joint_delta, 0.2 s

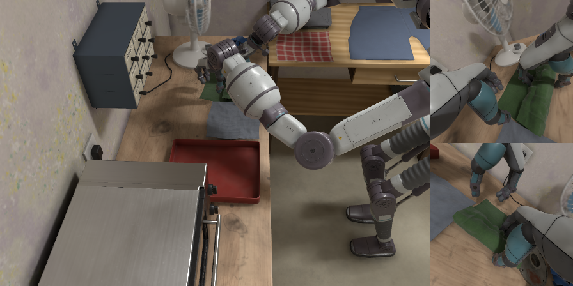R joints 77 53 -62 113 36 -73 58, 725 -221 840, 0 -1 -100, 100 -1 0, 62, tips 21 17 153, 30 100 154, 5 99 154. L joints 80 13 -48 84 50 -73 1, 817 -119 892, -3 -5 -100, -66 75 -2, 63, tips 21 -16 153, 30 -100 155, 6 -99 154. Torso joints 436. Base. Camera 677 1075 1855, 8 -67 -74, -100 -7 -4

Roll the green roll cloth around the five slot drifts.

R500500500500501500500498t500501500i500498500m500499500 L500500500500500500500499t500500500i500500500m500500500 B500500500
